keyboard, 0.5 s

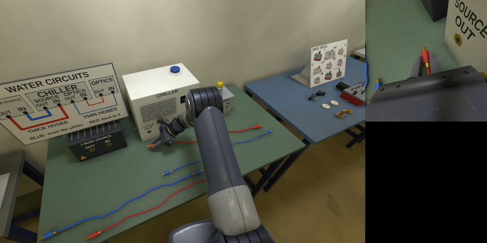R -150 737 540, -73 66 -18, -25 -1 97, 19. Base. Camera 772, 0 72 69, 100 0 0

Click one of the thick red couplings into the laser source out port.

> r32 x19
